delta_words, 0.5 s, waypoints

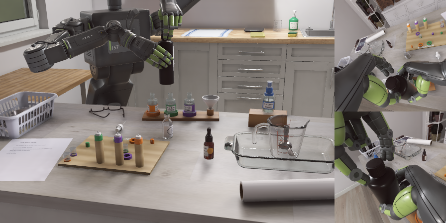R -14 294 1485, 71 62 33, 45 -4 -89, 48, tips 17 16 124, 22 79 126, 4 80 126, -13 76 122, -28 71 109. L -13 205 1483, -9 100 -2, -26 0 97, 47, tips 15 -16 125, 24 -78 125, 7 -78 125, -10 -40 65, -22 -39 59. Base. Camera 512, -1 32 95, 100 3 0

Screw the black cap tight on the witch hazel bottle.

R left 1 up 1 near 1 close 15t502552479i498470492m501481495r500494499l500501500 L left 2 up 1 near 2 tipnear 1 ccw 58t500500500i500499500m500499500r500500500l501500501 B500500500
